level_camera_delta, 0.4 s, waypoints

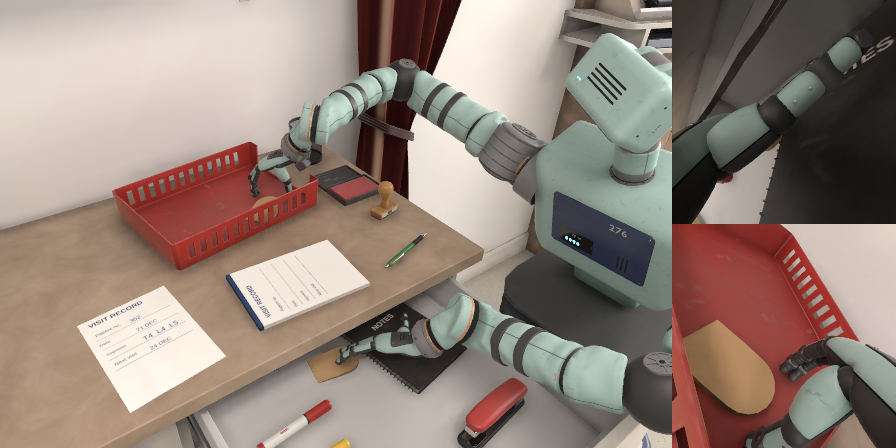R -139 576 951, -2 100 1, -96 -2 29, 65, tips 13 0 104, 18 78 106, 3 78 105. L 80 742 605, -24 97 -4, 96 23 -16, 81, tips 104 -16 34, 24 -112 91, 4 -114 98. Camera 1493, 0 57 82, 100 0 0

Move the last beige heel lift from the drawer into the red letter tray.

R500500500500500500501t500500500i500500500m500500500 L501490500500500499500t500500500i501499499m500497499
